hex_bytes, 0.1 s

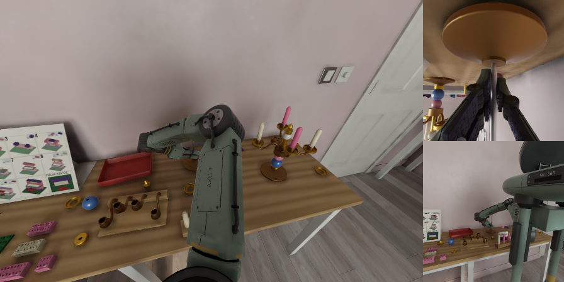R -85 492 554, 72 58 38, -47 0 88, 7. Base. Camera 561, 0 59 80, 100 0 0

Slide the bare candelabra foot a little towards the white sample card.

8187FC809800800800FFF800800800
